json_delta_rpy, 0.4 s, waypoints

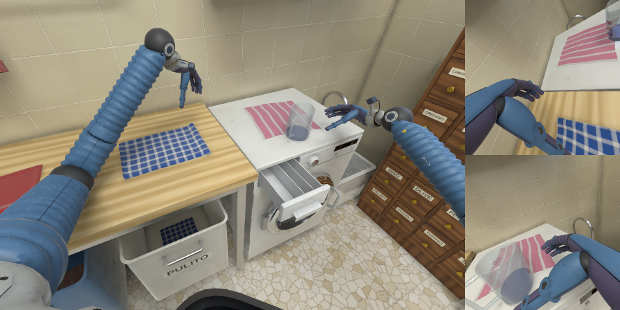R 943 -83 107, -2 87 -50, 100 2 0, 116, tips 15 -27 139, 23 111 142, 6 111 142, -11 112 137. L 765 452 206, 0 0 -100, -100 0 0, 116, tips 15 27 139, 23 -111 142, 6 -111 142, -11 -111 137. Camera 91 31 580, 71 26 -66, 34 -94 -1

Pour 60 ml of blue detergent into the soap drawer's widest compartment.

{"right": {"position": {"x": -0.7, "y": 8.6, "z": -4.8}, "index": {"index_x": 0.0, "index_y": -0.1, "index_z": 0.0}, "ring": {"ring_x": 0.0, "ring_y": -0.1, "ring_z": 0.0}}, "left": {"position": {"x": -0.1, "y": -0.2, "z": 0.1}, "rotation": {"roll": 0.1, "pitch": -0.1, "yaw": 0.0}}}
